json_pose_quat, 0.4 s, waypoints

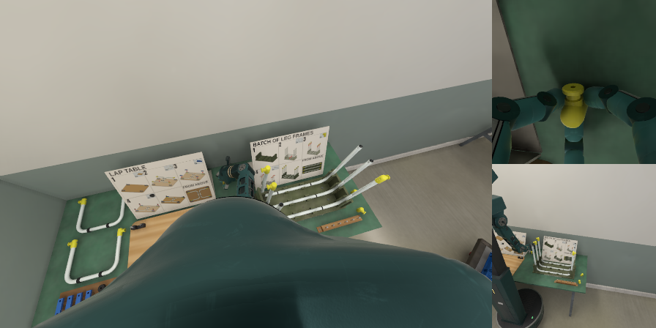R 486 35 23, 8 26 -96, -58 -77 -26, 20, tips 0 -17 153, 16 9 154, -16 9 153. Base. Camera 95 -13 899, 48 -10 -87, -20 -98 0
{"arm": {"position": [0.486, 0.035, 0.023], "rotation": [0.139, -0.941, 0.309, 0.003], "gripper": 0.020, "thumb": [0.000, -0.017, 0.153], "index": [0.016, 0.009, 0.154], "middle": [-0.016, 0.009, 0.153]}, "base": [0.000, 0.000, 0.000]}

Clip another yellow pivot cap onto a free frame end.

{"arm": {"gripper": 0.001, "thumb": [0.000, 0.003, 0.141], "index": [-0.011, -0.007, 0.134], "middle": [0.010, -0.006, 0.135]}, "base": [0.001, 0.000, 0.000]}
